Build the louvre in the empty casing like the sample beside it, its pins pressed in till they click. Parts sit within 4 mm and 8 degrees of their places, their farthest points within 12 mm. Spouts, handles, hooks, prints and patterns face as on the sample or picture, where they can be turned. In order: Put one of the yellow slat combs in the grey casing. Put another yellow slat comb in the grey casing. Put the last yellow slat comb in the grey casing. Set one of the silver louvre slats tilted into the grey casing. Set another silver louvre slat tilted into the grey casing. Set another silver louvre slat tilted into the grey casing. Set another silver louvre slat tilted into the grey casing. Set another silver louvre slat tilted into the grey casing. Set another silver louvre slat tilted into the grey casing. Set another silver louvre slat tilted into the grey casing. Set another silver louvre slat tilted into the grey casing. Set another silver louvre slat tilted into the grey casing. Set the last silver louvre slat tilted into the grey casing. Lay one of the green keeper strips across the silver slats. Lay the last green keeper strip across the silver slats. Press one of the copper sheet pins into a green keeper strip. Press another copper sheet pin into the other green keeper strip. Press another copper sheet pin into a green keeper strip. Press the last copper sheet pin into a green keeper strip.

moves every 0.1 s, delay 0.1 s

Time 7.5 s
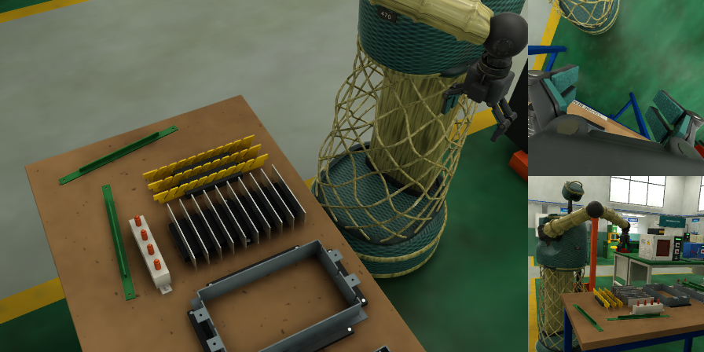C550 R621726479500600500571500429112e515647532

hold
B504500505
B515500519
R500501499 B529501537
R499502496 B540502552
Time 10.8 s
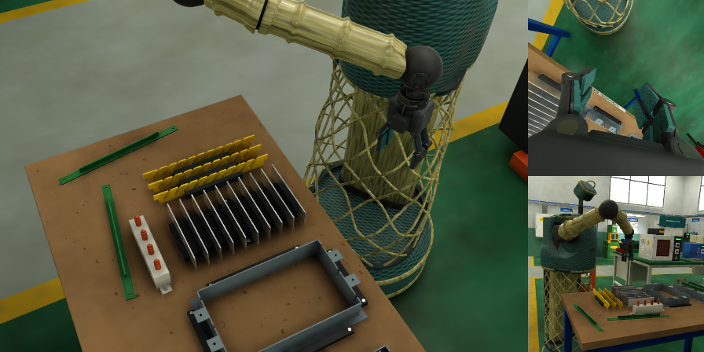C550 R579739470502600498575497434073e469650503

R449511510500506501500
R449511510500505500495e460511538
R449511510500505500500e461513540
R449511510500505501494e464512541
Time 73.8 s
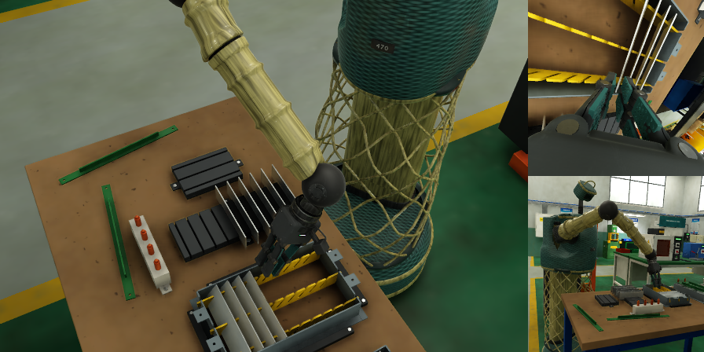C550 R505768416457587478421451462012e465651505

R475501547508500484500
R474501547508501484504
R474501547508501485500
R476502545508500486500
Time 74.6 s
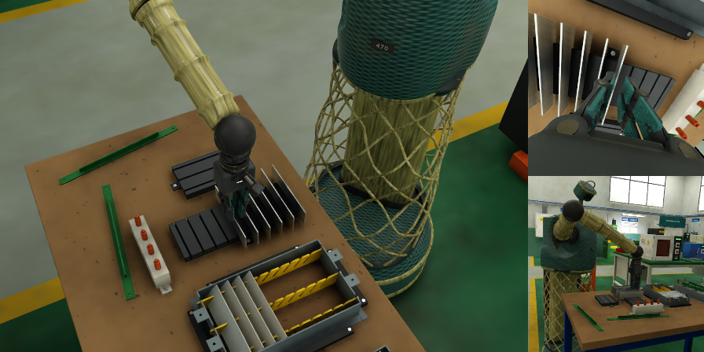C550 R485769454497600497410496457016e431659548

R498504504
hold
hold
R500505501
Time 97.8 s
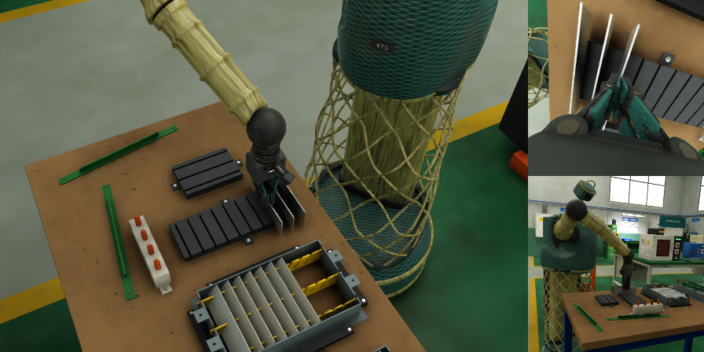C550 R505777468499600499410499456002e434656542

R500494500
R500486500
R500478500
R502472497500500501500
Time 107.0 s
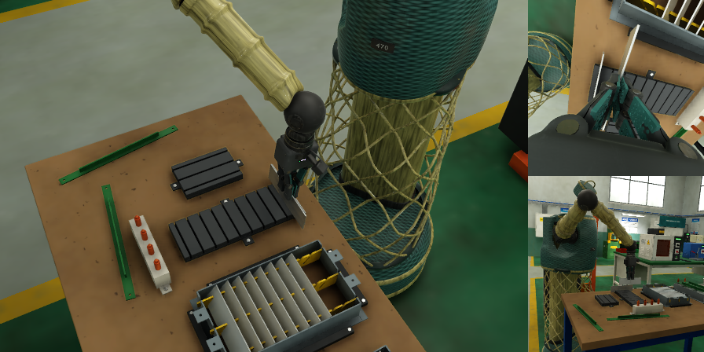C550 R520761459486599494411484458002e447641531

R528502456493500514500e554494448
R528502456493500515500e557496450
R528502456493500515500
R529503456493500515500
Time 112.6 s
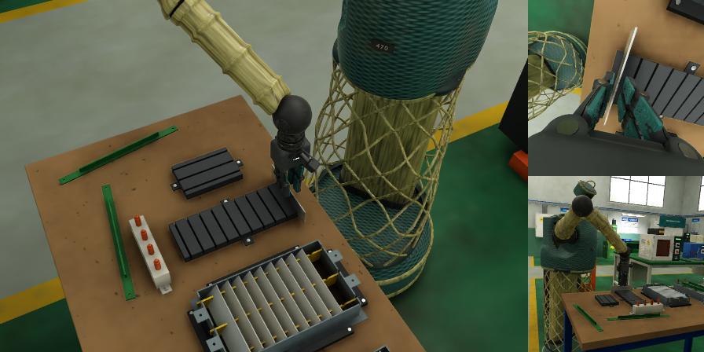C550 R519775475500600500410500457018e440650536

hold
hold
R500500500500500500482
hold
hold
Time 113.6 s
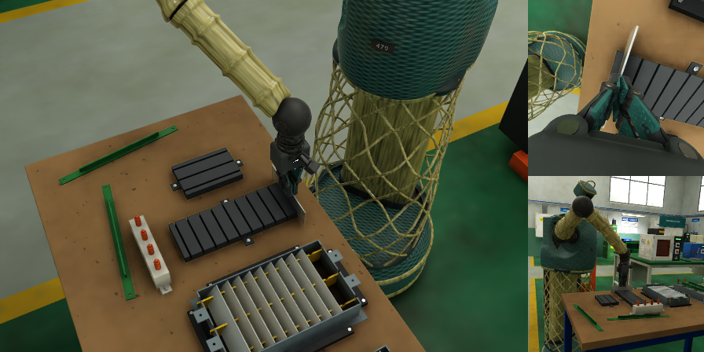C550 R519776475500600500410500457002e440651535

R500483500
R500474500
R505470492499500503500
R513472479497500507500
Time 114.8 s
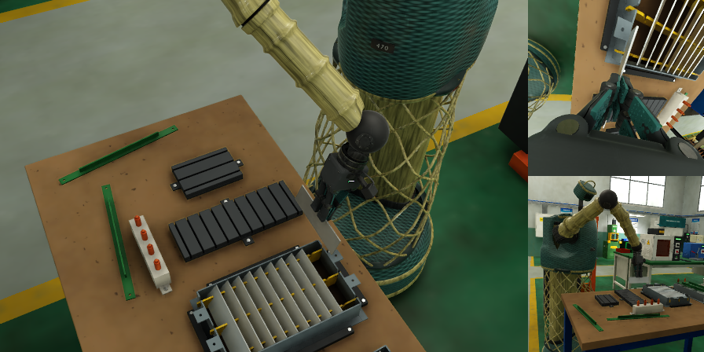C550 R539761443465592486416462461002e480634503

R526503458493500514500
R524504460493500513500
R517505467494500511500
R508507478496499507500
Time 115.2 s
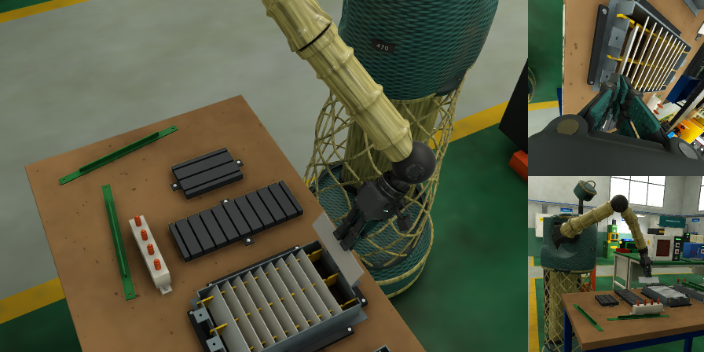C550 R550763424446581478426442466002e506637488

R501505488498499504500
R499502496
hold
hold
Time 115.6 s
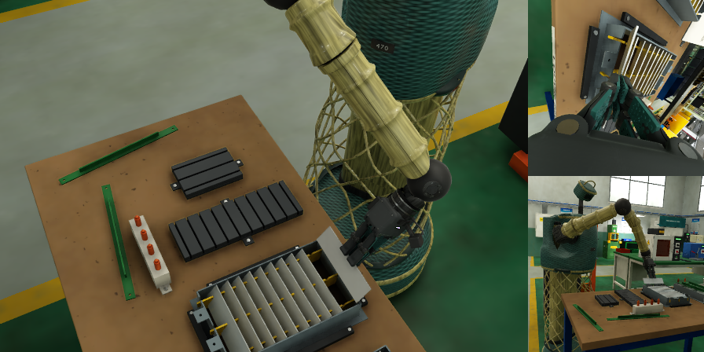C550 R552765418441576475431436467002e514640484

R498502500
R497504499
R496506498
R495507497500500499500
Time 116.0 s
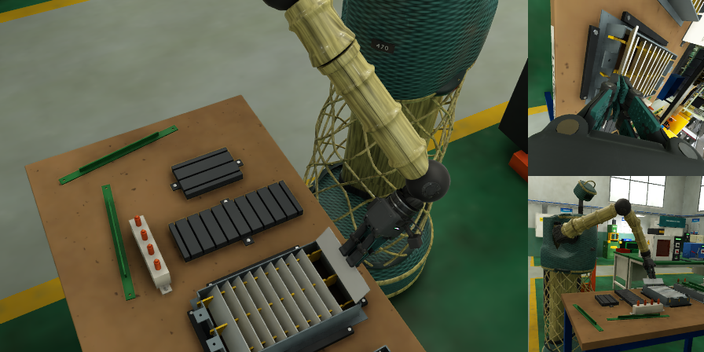C550 R552766418441576475431436467002e514640484

R492510497498499499500
R489512497497498499500
R490511497
R492509497
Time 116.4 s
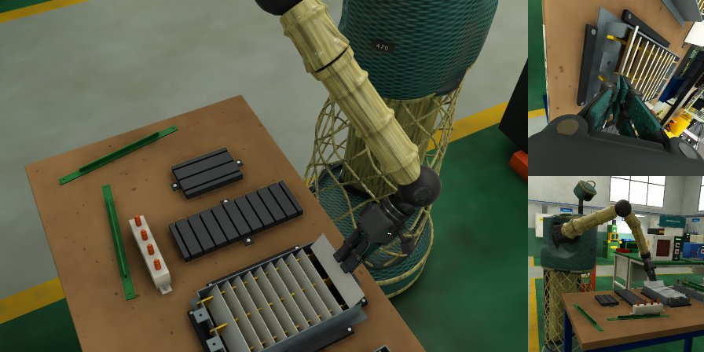C550 R548770416442577472431436468002e512643483

R495506498
hold
hold
hold
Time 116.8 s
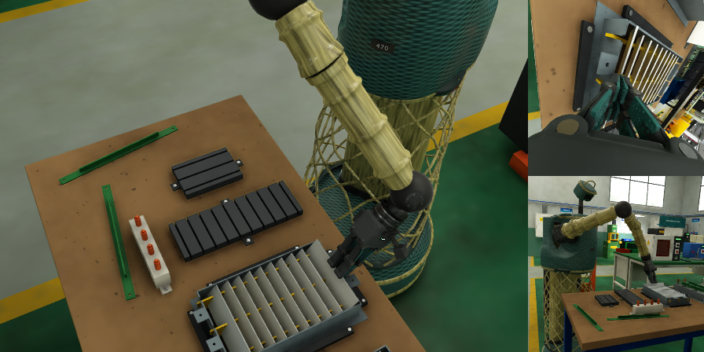C550 R546773415442577472431436468002e510645483

R501499500500500500510
hold
R503496502
R508492505
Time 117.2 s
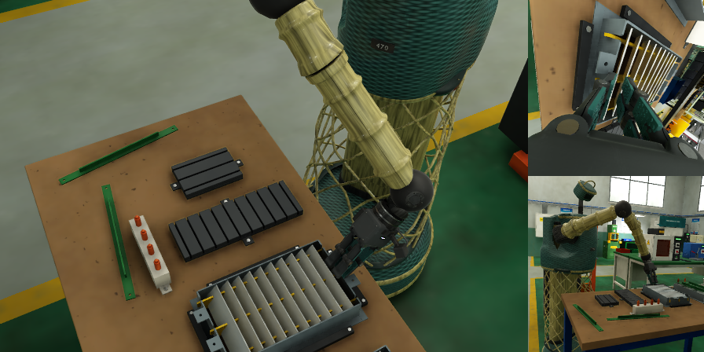C550 R546773415442577472431436468015e510644483

R505482509501500499500
R494474514502501496500
R476476516502501494500
R458489515503501494500
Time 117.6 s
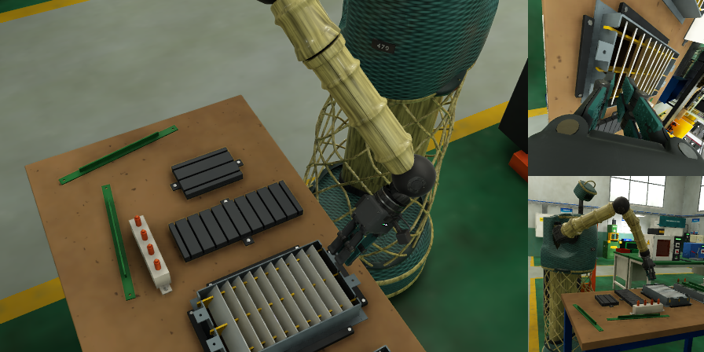C550 R546764420445579473428439467016e507639486

R449498512503502493500
R447501511504502493500
R448500511504501493500
R448500511503501493500
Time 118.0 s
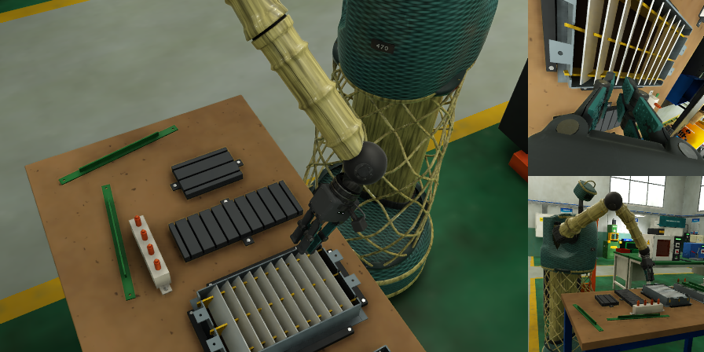C550 R524763425453586478422448466016e486635498

R447501511503502493497
R447501510503502493500
R448500510503502494500e457508535
R449500511503502494500
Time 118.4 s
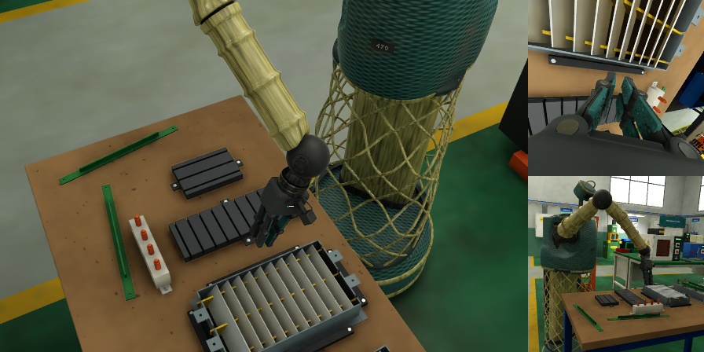C550 R500763430462591483416458466013e466636512

R448500511503501493503
R448500510503501493500
R448501510503502493504
R448501511503502493500
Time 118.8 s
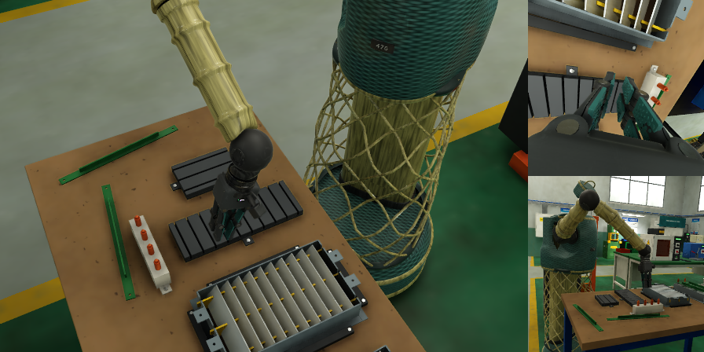C550 R478763435472595488411469466018e449641528

R448501511503501494500
R448501510503501494500
R448500510502502493503
R448500510502502493500
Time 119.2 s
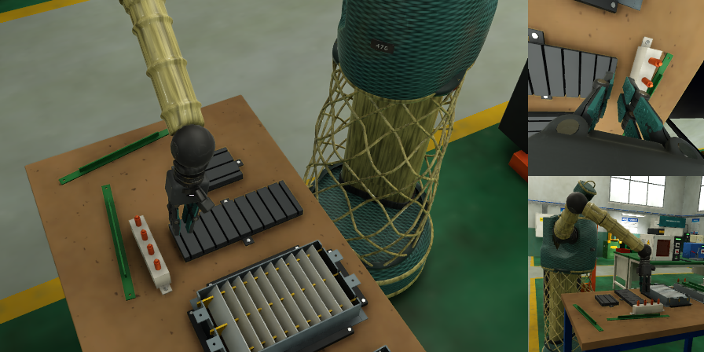C550 R454764439482598492408480466020e437647543

R448500511503502494500
R449500510503501494500
R450504510502501493500
R450511510502502493500
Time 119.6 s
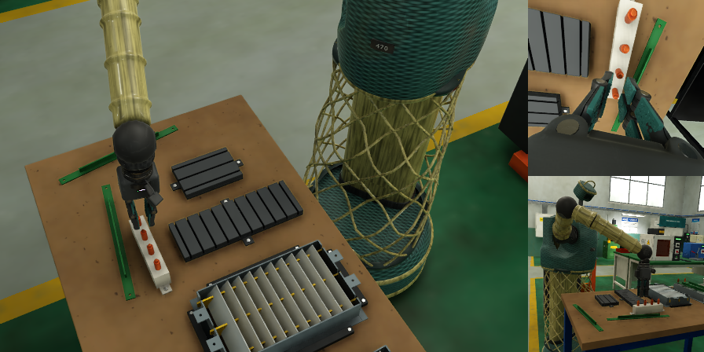C550 R431764444492600496406492468021e430654554

R458521509502502495503
R472533506502501497500
R484534503
R494526501500500500500
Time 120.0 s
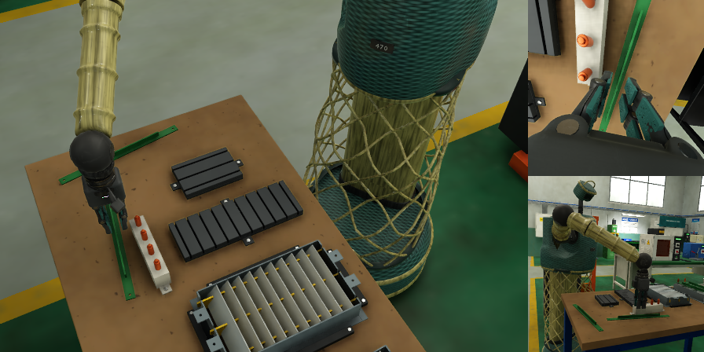C550 R415775447500600499405500470024e425665557

R500514501
R501505500
hold
R501500500
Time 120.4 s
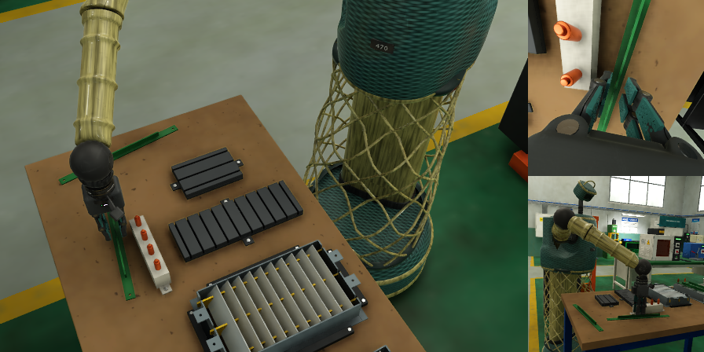C550 R414780448500600499405500470024e425669555

hold
hold
R501504499
R501510499500499500500
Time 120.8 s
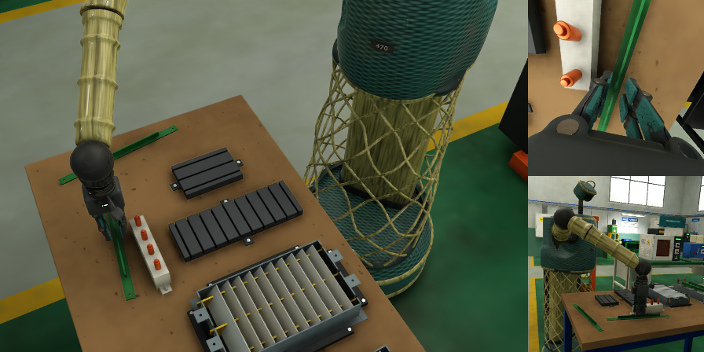C550 R414781448500600499405500470024e425669555

R501512499
R501510499
R501505499
hold
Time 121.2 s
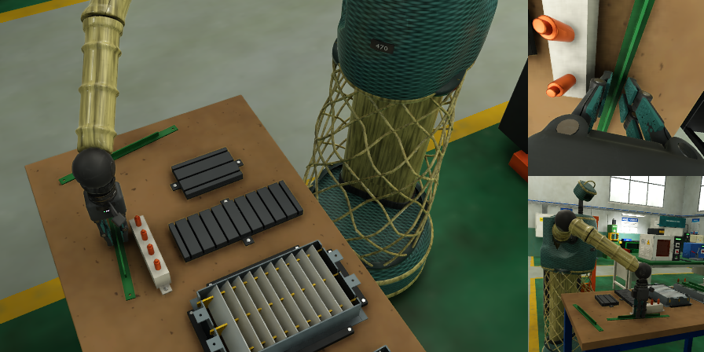C550 R414786447500600499405500469024e425671554

hold
R501499500500500500476
hold
hold
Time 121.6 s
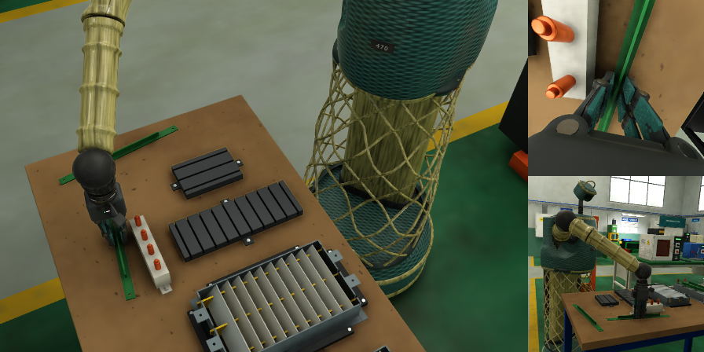C550 R414786447500600499405500469008e425671553

hold
R500498500
R500491500
R501480499
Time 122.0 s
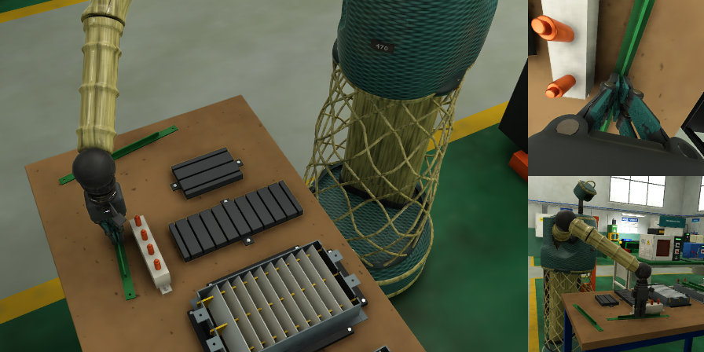C550 R414785447500600499405500469003e425671554

R501466499
R502456499
R511457494500504500500
R521465488500509500500
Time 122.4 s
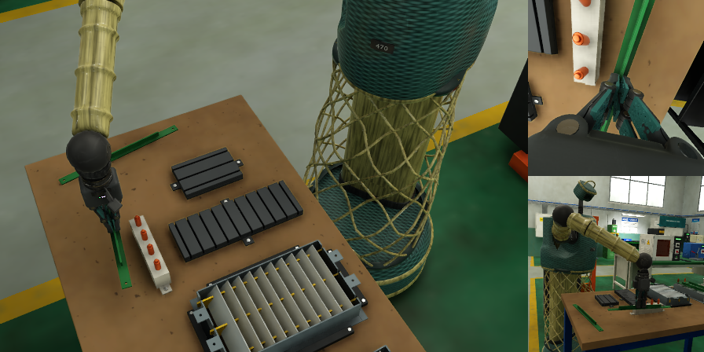C550 R415770447500600498405500470003e425665557

R533480481501514500500
R541493477501517500500
R545500475501518500500
R545500475500518500500
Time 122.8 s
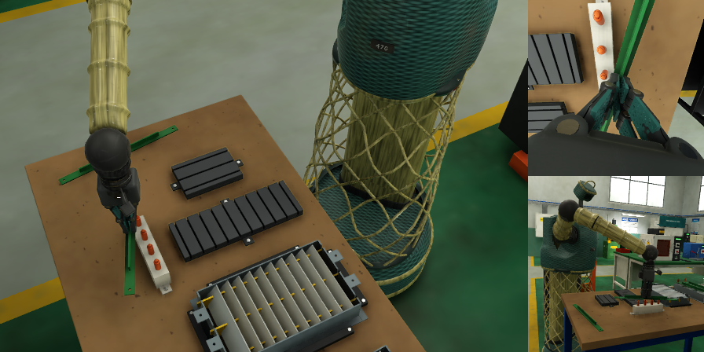C550 R430763438500600499400500491003e430658551

R545500475500518500500
R545500475500518500500
R544500475500517500500
R544500476499517500500
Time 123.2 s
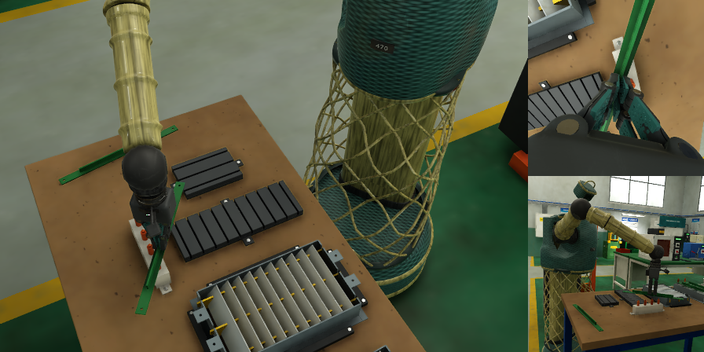C550 R449763427500600500402500519003e437655537

R544500476499518500500
R544500475500518500500
R544500475500518500500
R545500475500518500500
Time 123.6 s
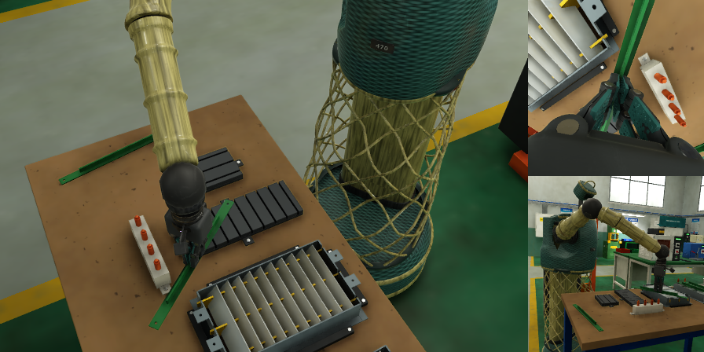C550 R469764416500600500411500545003e447652523

R544499475499518500500
R544499476499518500500
R544500476500518500500
R544500475500518500500
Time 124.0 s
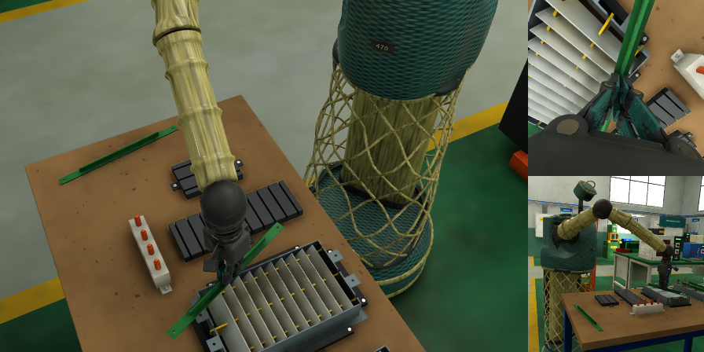C550 R488764405500600500427500568003e460651510

R544500475499518500500
R543500476499517500500
R540505478500516500500
R534511481500514500500e531506477
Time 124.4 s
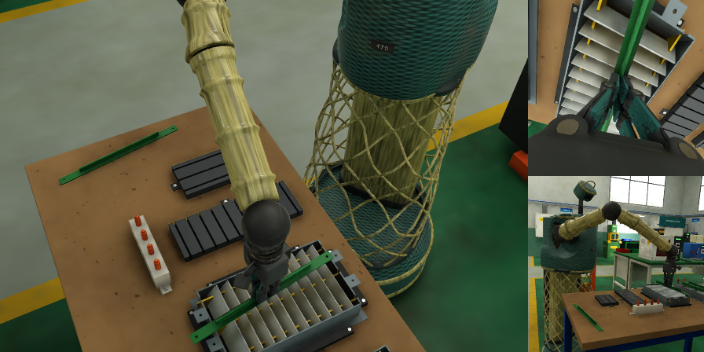C550 R507765394500600500447500585003e474651498

R521516488499509500500
R508515496
R501509501
R499502501
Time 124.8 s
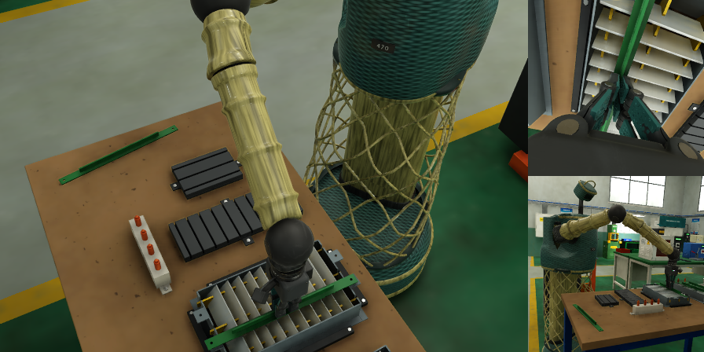C550 R515771390500600499457501590003e483655491

hold
hold
hold
R501499501
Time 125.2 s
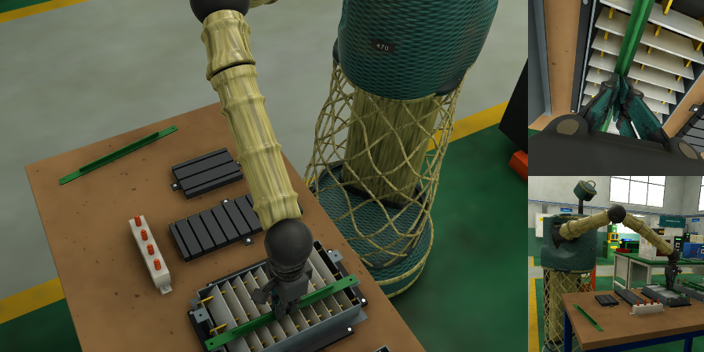C550 R515771390500600499457501590003e483655491

R503500501
R504501500
R503502500
hold
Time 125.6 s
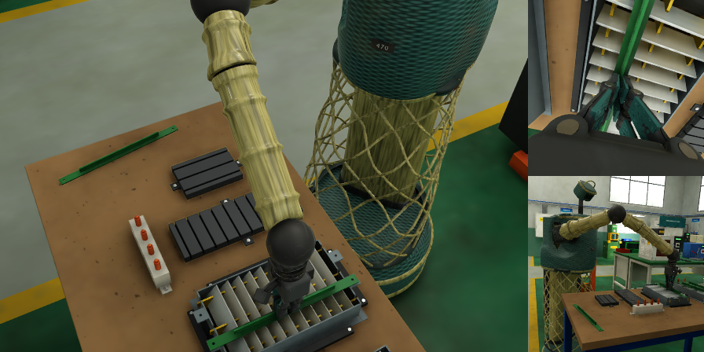C550 R516772390500600499457501590003e483655490

hold
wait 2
R500500500500500500510
R500500500500500500506
hold
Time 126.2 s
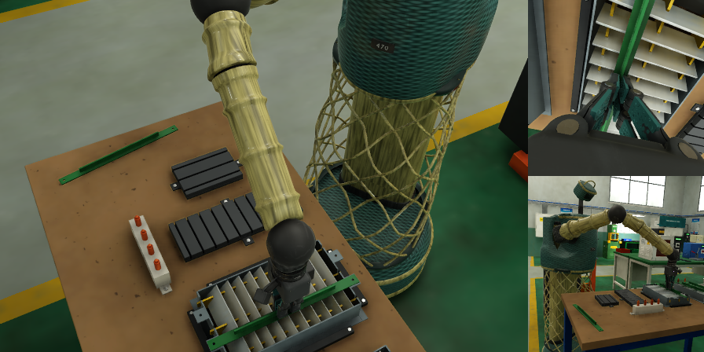C550 R516772390500600499457501590005e483655490

hold
R500495501
R500487501
R493481509
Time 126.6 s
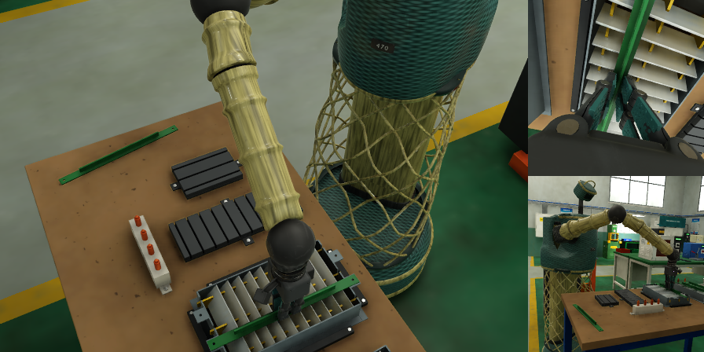C550 R516771390500600499457501590012e483655491

R481482523
R471488533500499500500
R466494539501498500500
R465498540501498500503
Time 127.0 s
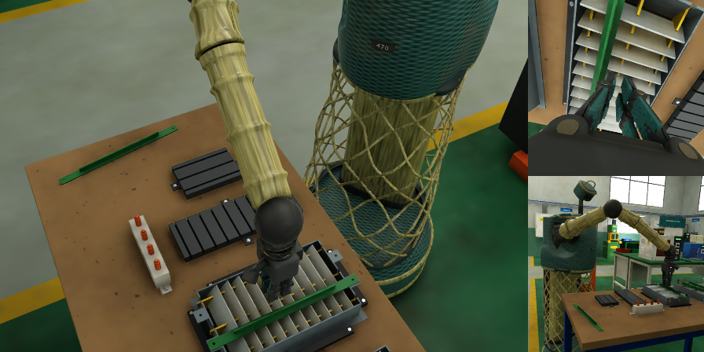C550 R508764399500600499456501590012e476647499

R466500541
R466500542501499500500
R465499541501498500500
R465500541
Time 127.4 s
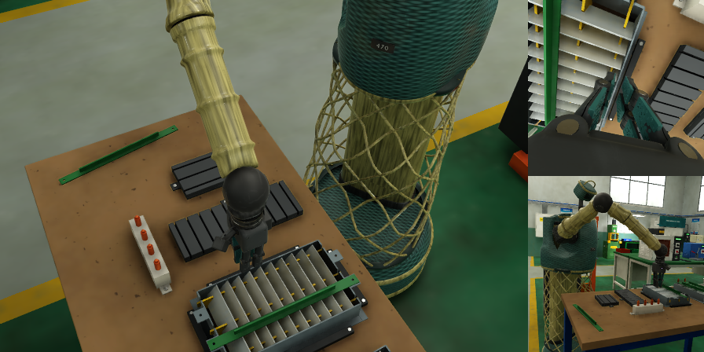C550 R493764417500600499454501589015e462641513

R465500540500499500500e475490536
R466500540500498500503e476491537
R466499541501498500503e476494538
R466499540e477496538
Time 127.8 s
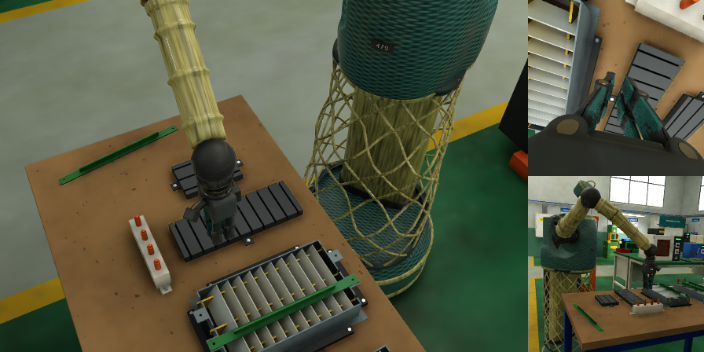C550 R478764435500600499452501588018e451637529

R465500540501499500500e478497540
R466500540501498500500e479498541
R466500541e480499542
R466499540500499500500
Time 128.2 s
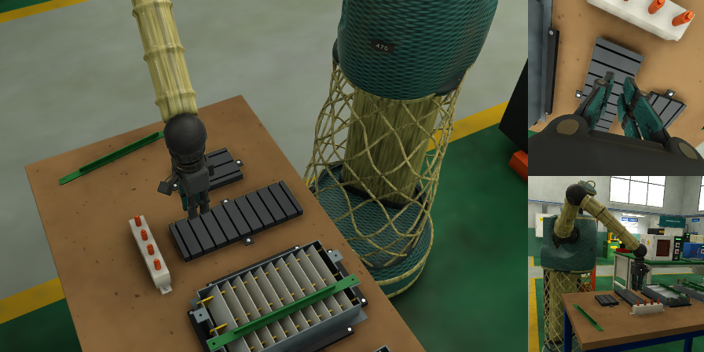C550 R462764453500600499450501587018e441635547

R466500540500499500500
R466500540501498500503
R466499540
R466500540501499501500
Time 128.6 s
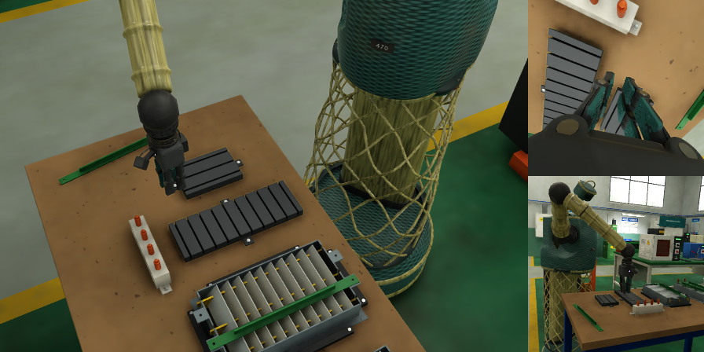C550 R447764471501600499448501586018e432636568

R466499540500498501500
R466499540
R466500540501499500500
R465500540501499500500
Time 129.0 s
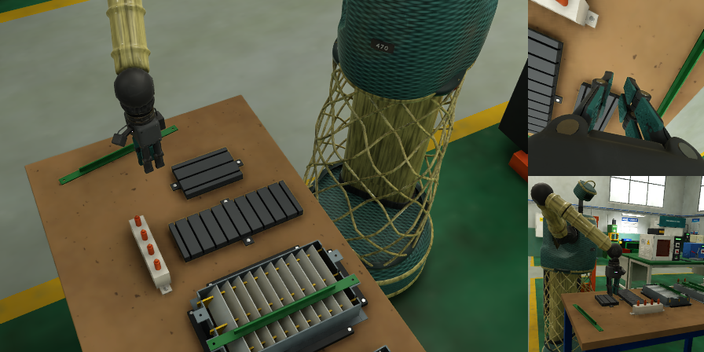C550 R432764489500600498446501584021e427640589

R466500540501498500503
R467503540
R467509539501499501500
R472519533501499501500
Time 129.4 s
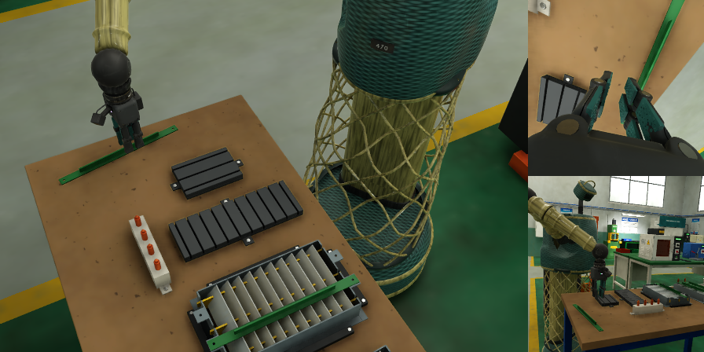C550 R416765507501600499444501583024e425647610

R480530523
R488532513
R495525506
R499514502500499501500
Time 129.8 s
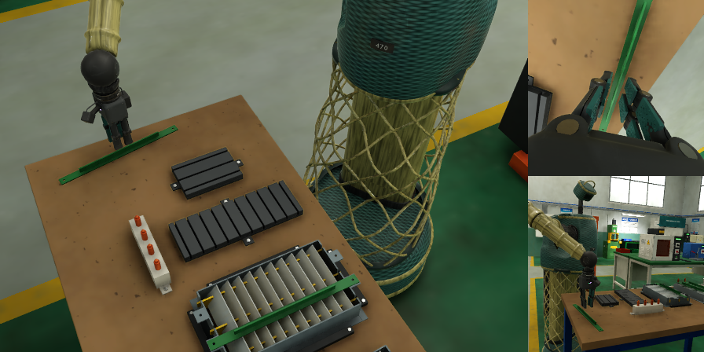C550 R407776517500600500444501583024e423655618

hold
R501499499
R501499499
hold
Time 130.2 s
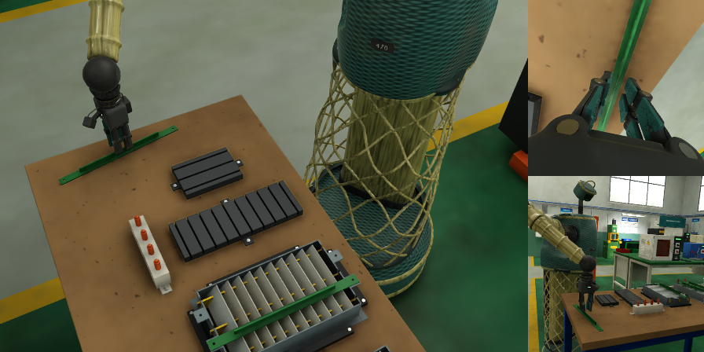C550 R406780518500600500443500582024e422656617

hold
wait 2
R501499499
hold
hold
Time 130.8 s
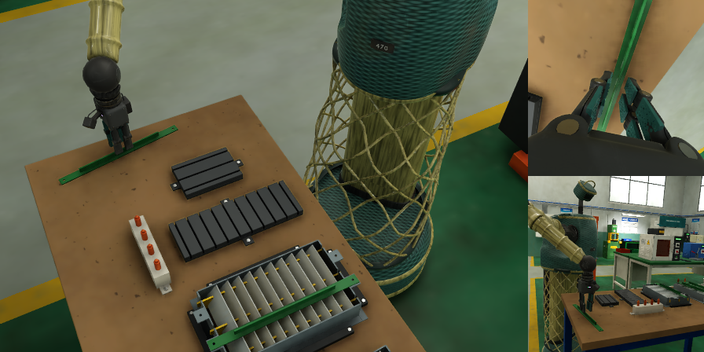C550 R406780518500600500443500582024e422656617

R501499500
R501500500
R498505500
R496511499
R497513499499500499500
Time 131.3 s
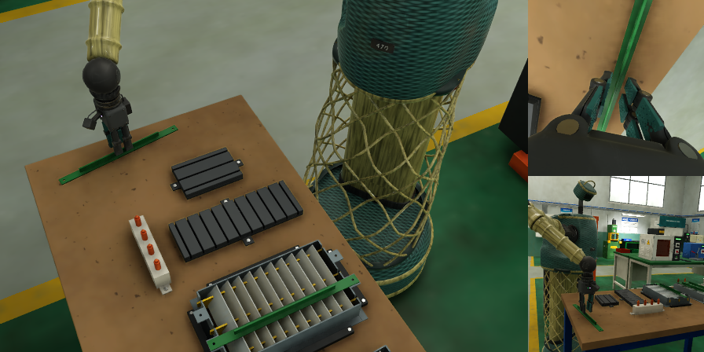C550 R406782518500600500443500582024e422656616

R499511500
R501506501
hold
hold
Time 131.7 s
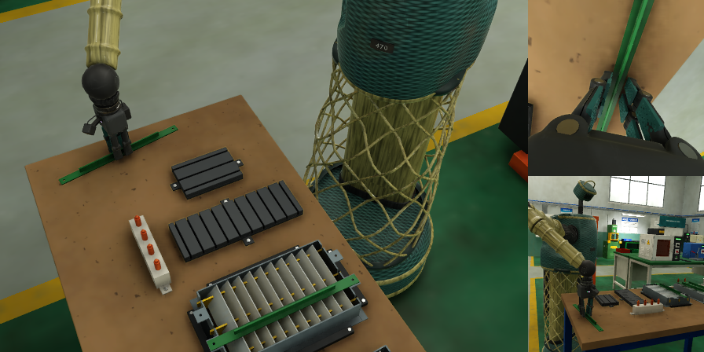C550 R405786518501600499443501582024e421658615

R501500500500500501476
hold
hold
hold
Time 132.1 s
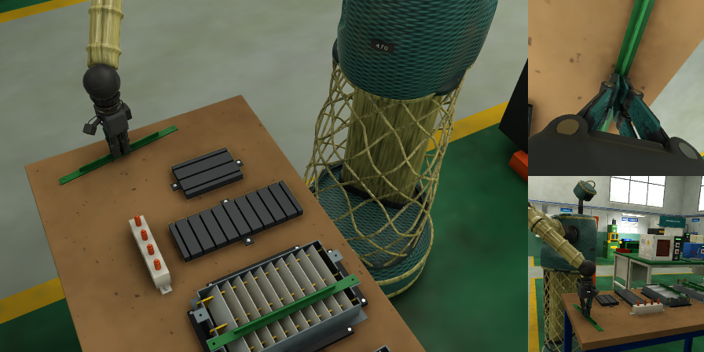C550 R405786518500600499443501582003e421658615

R501497500
R501489500
R500479499
R500465499
